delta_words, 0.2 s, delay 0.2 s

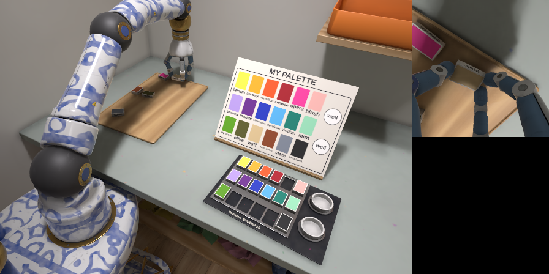R -74 501 961, 1 100 1, 92 0 -39, 31, tips 0 -45 147, 11 7 147, -11 7 147. Base. Camera 540, 2 64 77, 100 -4 0

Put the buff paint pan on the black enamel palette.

R right 12 up 16 near 67 ccw 11 close 15t500506499i498496498m502496498
